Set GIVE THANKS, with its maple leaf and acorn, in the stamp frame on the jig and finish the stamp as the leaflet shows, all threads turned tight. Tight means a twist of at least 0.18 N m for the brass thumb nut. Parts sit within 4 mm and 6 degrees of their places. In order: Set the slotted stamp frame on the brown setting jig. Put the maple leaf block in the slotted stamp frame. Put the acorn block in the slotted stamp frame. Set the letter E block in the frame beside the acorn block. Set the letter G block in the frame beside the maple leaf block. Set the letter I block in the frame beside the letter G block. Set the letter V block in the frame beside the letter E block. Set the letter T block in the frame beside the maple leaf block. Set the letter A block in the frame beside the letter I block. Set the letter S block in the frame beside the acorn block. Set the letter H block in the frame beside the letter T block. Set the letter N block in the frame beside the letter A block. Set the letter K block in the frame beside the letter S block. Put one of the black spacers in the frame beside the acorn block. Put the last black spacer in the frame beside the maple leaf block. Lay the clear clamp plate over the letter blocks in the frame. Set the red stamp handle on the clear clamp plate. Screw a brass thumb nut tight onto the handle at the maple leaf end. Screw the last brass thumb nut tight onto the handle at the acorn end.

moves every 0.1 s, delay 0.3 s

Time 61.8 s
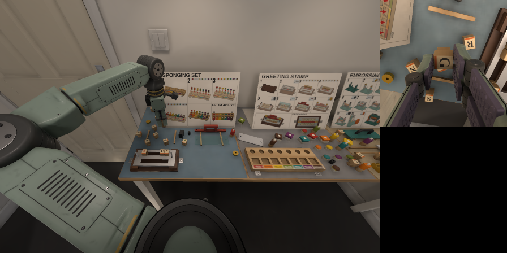C546 R466606360500600500530500405023e423548281 E500546

R491500480499448500500e494497479
R491500480499448500500e494500480
R491500480500448500500e495499479
R491501480500447500500e493505479
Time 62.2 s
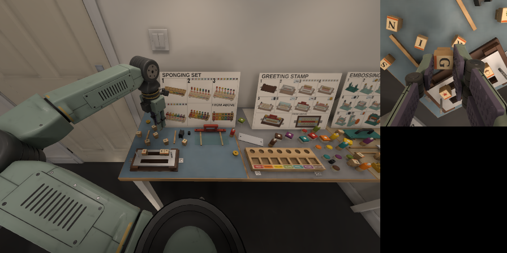C546 R463604353500600501587500451023e420549273 E500546

R492499480500448500500e495501479
R492500480500449499500e496501479
R491500480499448500500e496501478
R491501481499448500500e499495478
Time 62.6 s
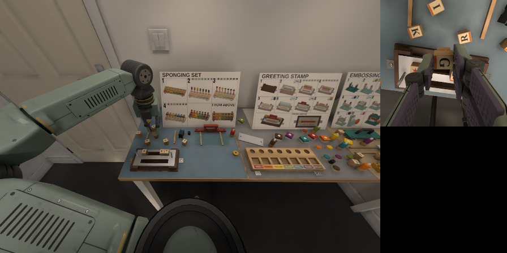C546 R459605344499600500597500525023e417549264 E500546

R492502483500449500500e498501481
R494504485500454500500e498503484
R495508488500464500500
R496511491499478500500
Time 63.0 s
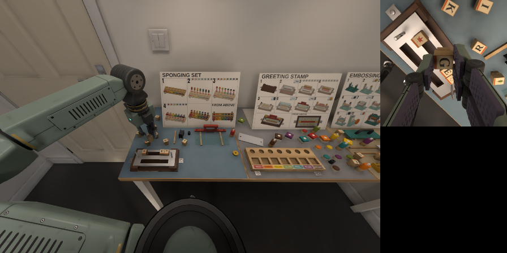C546 R456605336500600500552500585023e416549255 E500546

R498517494500490500500
R499522497
R499516498
R500505499
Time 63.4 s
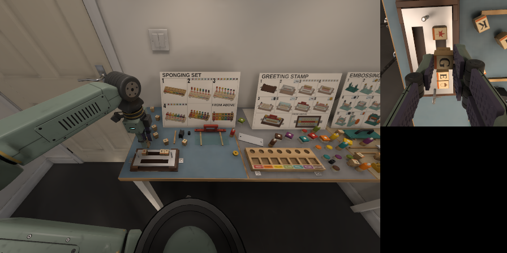C546 R453608330499600500503500600023e416549249 E500546

R500500500500500500500
hold
hold
R501500500
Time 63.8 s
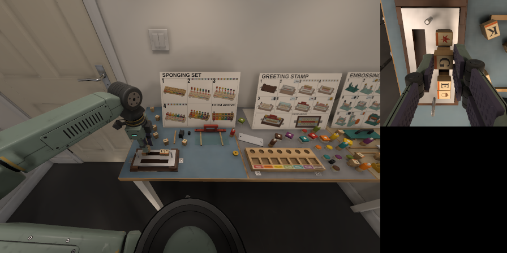C546 R453614329499600500500500600023e415551248 E500546

R501501500499499500500
R501503500
R500504500
R500504500
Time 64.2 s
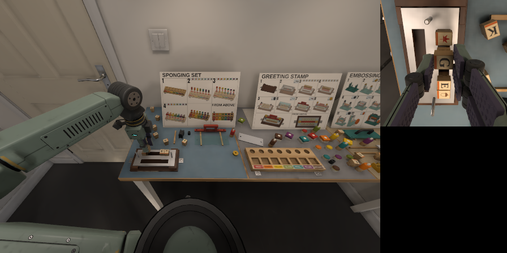C546 R453614329499600500500500600023e415551248 E500546

R500504501499500500500
R501505501
R500505501499500500500
R500505500499500500500
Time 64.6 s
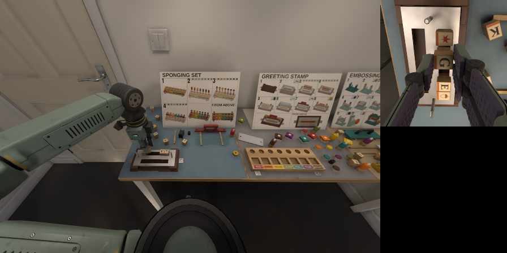C546 R453615329499600499499501600023e415551249 E500546

R500505500498500500500
R500505500
R500505501499500500500
R500505500
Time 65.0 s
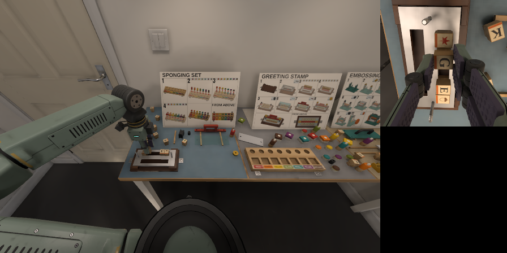C546 R453617330500600497499503600023e415552250 E500546

R500505500499500500500
R500505500
R500504500
R499504500
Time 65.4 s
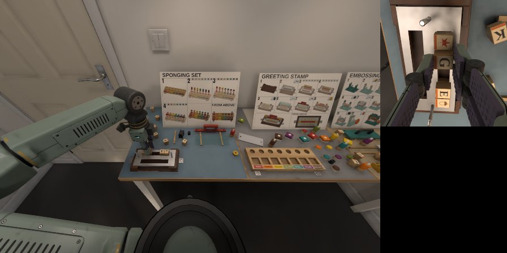C546 R453620330499600495499505600023e414553252 E500546

R498504500
R499504500501500500500
R500503499502500500500
R500502499
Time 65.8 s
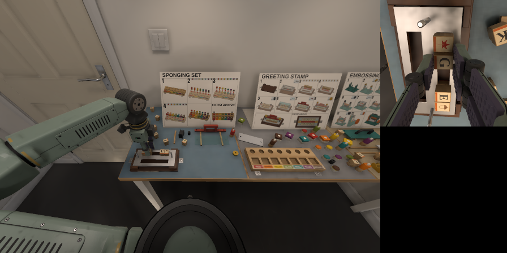C546 R453621330500600495499505600023e414553252 E500546

hold
hold
R500500500500500500500
hold
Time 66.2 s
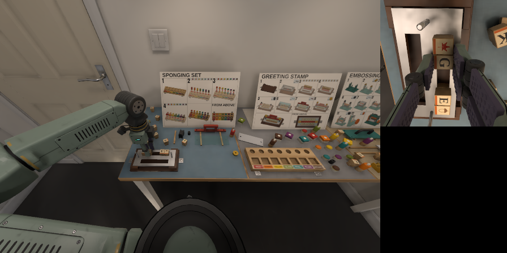C546 R453623330499600497499503600023e414554251 E500546

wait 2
R500500500500500500510
R500500500500500500504
R500495500
R500482501
R500471504500502500508
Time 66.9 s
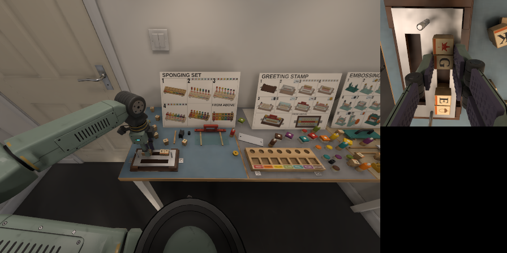C546 R453623330500600497499503600024e414554251 E500546

R501471510500508500500
R502480518500517499500
R502490529500530499500
R503496539501540499500
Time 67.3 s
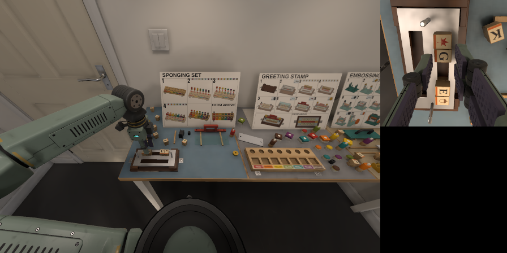C546 R453616331499600497500503600028e415551251 E500546

R504499546502547499500
R504502543502545499500
R503506532502536500500
R502512521502524501500
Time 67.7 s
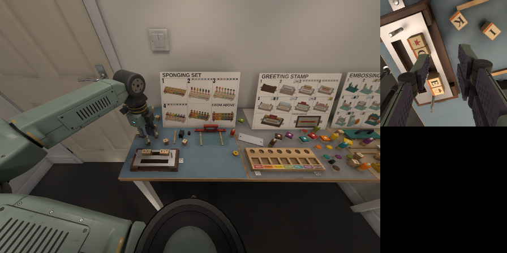C546 R454610342500600497539502592035e416553262 E500546

R501520512502512500500
R501521506501504500500
R500513502
hold
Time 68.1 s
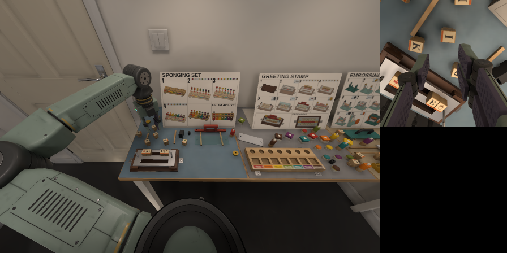C546 R455612356500600499580500559035e417558275 E500546

hold
R498506502
R496513504
R496516504
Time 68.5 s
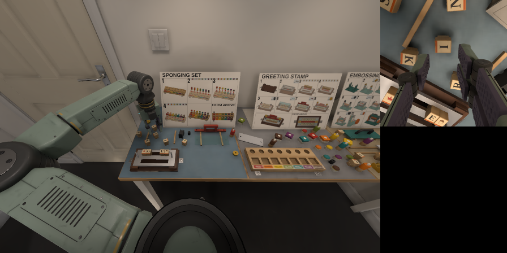C546 R455618358500600500583500556035e417561276 E500546

R498514502
R500512501e498510500
R500511500
R500507500
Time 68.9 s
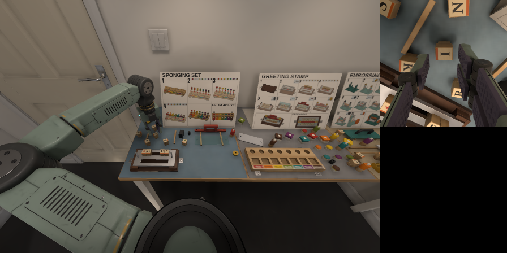C546 R454622359500600500583500556035e417563277 E500546

R500503500
R500500500500501500500
hold
hold
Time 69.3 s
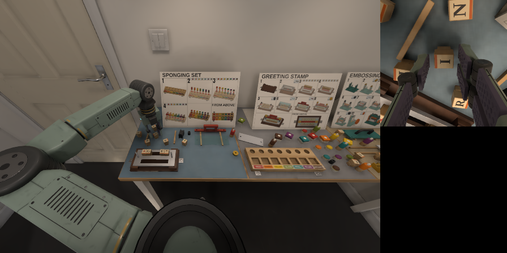C546 R454627359500600500582500557035e416567277 E500546

R500500500500500500483
hold
hold
hold
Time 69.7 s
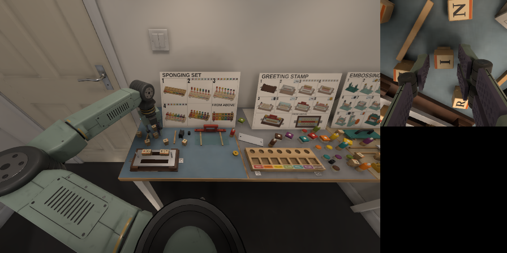C546 R454627359500600500583500556035e416567277 E500546

hold
hold
R500498500
R500487500
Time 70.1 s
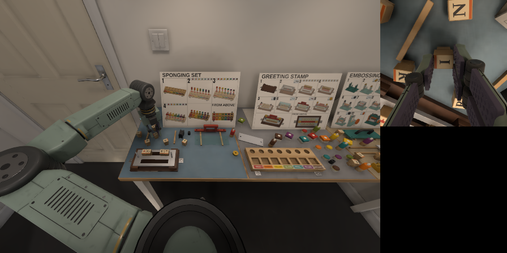C546 R454627359500600500583500556023e416567277 E500546

R500474500
R500463498
R500459496500499500500
R501465492500497500500
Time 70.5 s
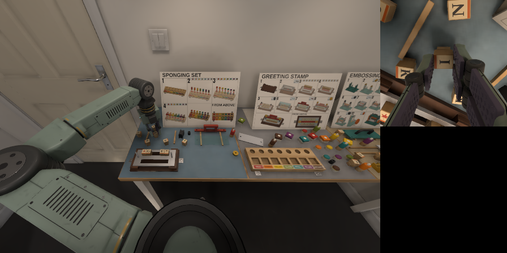C546 R454623359500600500583500556023e416566277 E500546

R502476488500492500500
R503486483499483500500
R503491476499473500500
R505495466500464499500
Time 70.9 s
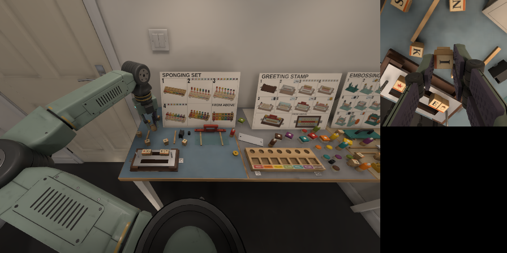C546 R454608357500600501581500559023e417558275 E500546

R506498458500458499500
R506500458500459499500
R505503464499465499500e499492467
R504508473499473499500e497505480
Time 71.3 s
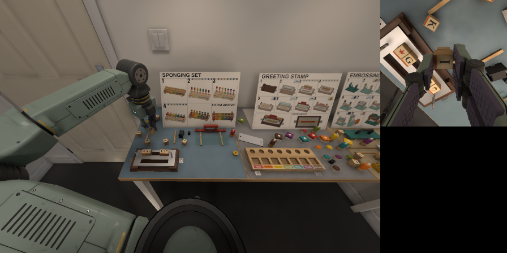C546 R456605347500600501556500583023e417552266 E500546

R502513483499483500500e493517490
R501520491499492500500e494518498
R501523496
R501515499
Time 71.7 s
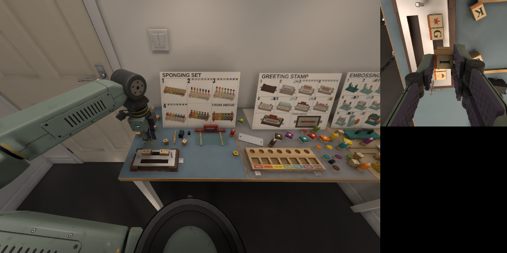C546 R458607331500600501505499600023e416549252 E500546

hold
R500500500
hold
hold
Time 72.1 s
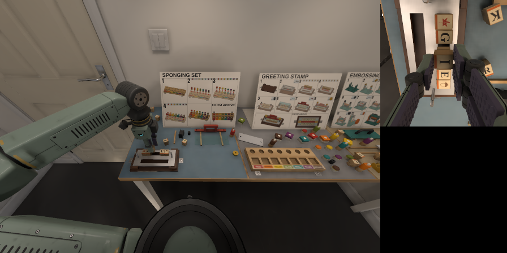C546 R459614329500600500500500600023e414554251 E500546

R500502500
R500504500499499500500
R500505500498499500500
R500505501498500500500
R500505501498500500500
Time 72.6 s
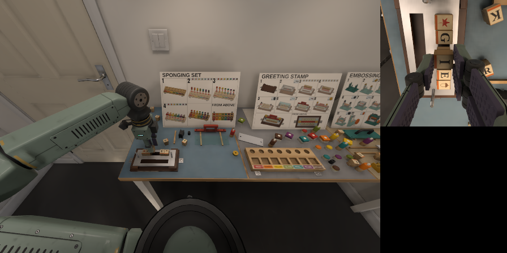C546 R458614329500600500500500600023e414555251 E500546

R500505500
R500505500499500500500
R500505501498500500500
R500505501
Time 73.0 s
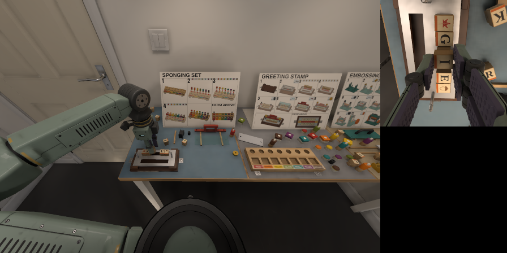C546 R458617330500600497499503600023e414555253 E500546

R500505500498500500500
R500505500
R500505501
R500505501
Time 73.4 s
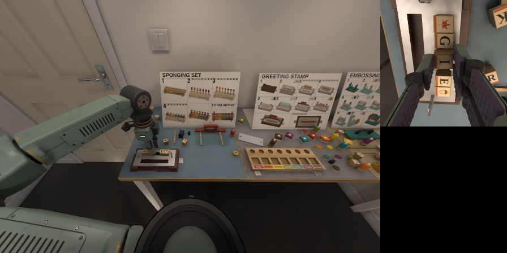C546 R458619330500600495499505600023e414555254 E500546

R499504500
R499504499
R499504499
R499504499501500500500
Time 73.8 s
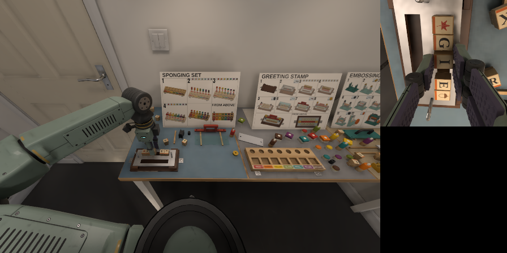C546 R458621330500600494500506600023e414556256 E500546

R500503499501500500500
R500502499501500500500
hold
hold
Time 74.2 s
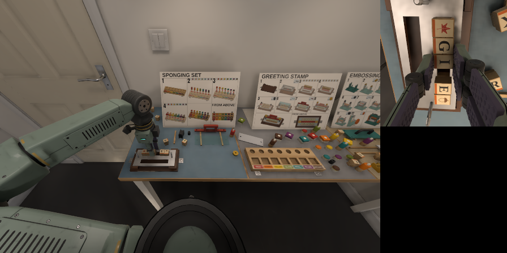C546 R458622330500600495500505600023e413557255 E500546

R500500500
hold
hold
hold
R500500500500500500510
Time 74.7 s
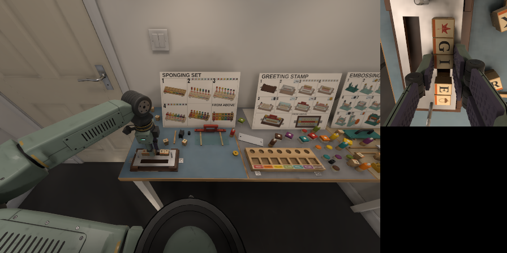C546 R458622330500600496500504600023e413557254 E500546

R500500500500500500504
R500497500
R500489500
R500480501
R500475501
